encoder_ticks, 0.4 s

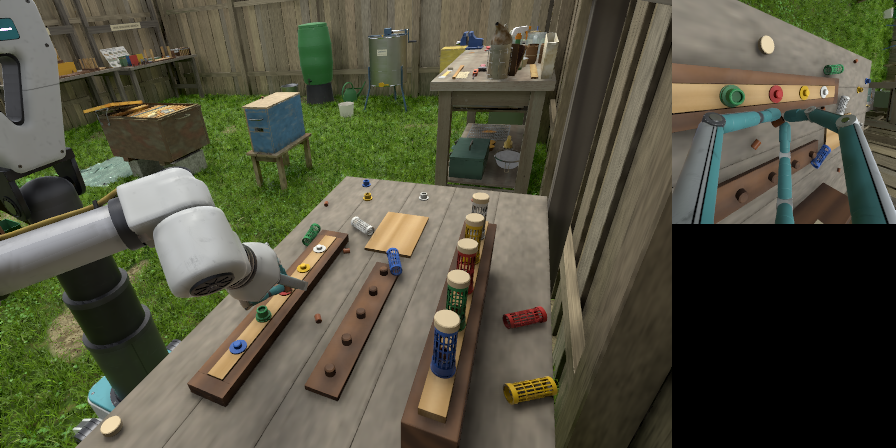R joints 51 30 -61 91 94 -71 -19, 540 50 878, -19 67 -71, 48 70 53, 7, tips 0 -11 199, 6 3 198, -9 7 199. Torso joints 428. Base. Camera 883 -370 1303, -41 76 -51, 90 43 -9
2631,2387,1352,3080,3115,1236,1831,7,0,-11,199,6,3,198,-9,7,199,428,0,0,2048

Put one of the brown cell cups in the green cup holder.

2512,2423,1488,2945,3397,1192,1745,0,0,-8,199,6,3,198,-5,3,198,428,0,0,2048
